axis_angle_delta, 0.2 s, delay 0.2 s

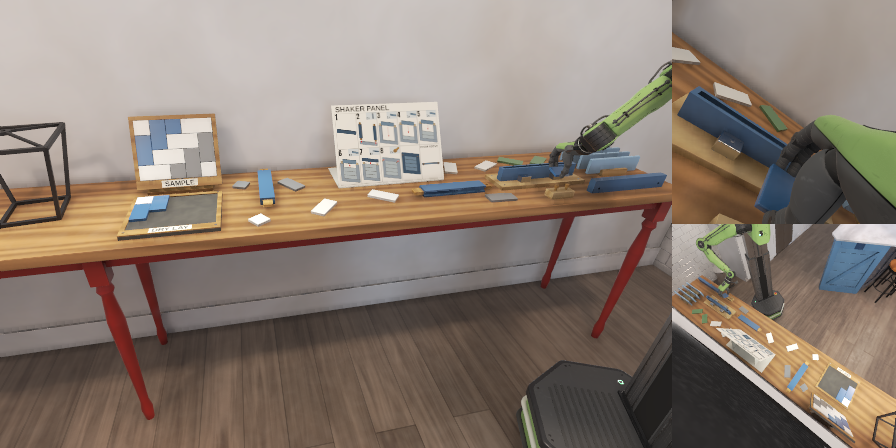R 225 -527 93, -3 -24 -97, 25 -94 22, 45, tips 15 15 124, 24 75 125, 6 76 126, -10 42 56. Base. Camera 756 930 628, 16 -85 -51, -98 -20 2

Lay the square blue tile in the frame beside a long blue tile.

position: 9.4 -3.2 1.8; rotation: 0.00 -1.00 0.08 10.0; gripper: 3.1; thumb: 0.1 1.4 -0.2; index: -0.1 -0.6 -0.1; middle: 0.0 -0.8 -0.2; ring: 0.0 0.1 0.0
base: 0.0 0.0 0.0
